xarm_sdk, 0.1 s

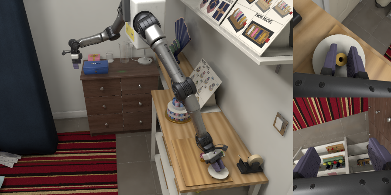R 432 -446 241, 0 0 -100, -24 -97 0, 94. L -222 705 50, -27 71 -66, 94 35 0, 22. Base. Camera 434 1455 1098, -25 -80 -54, -95 30 0
right.set_servo_cartesian([431.6, -446.3, 240.8, -179.8, -0.2, -13.8])
right.set_gripper_position(850)
left.set_servo_cartesian([-222.0, 705.2, 50.1, -179.9, -48.9, 110.4])
left.set_gripper_position(201)
base.move(0.0, 0.0, 0.0)

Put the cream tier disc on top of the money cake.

right.set_servo_cartesian([431.6, -446.3, 240.9, -179.8, -0.2, -13.8])
left.set_servo_cartesian([-222.3, 698.2, 81.1, -179.9, -48.9, 111.4])
left.set_gripper_position(128)
base.move(0.1, 0.1, 0.0)
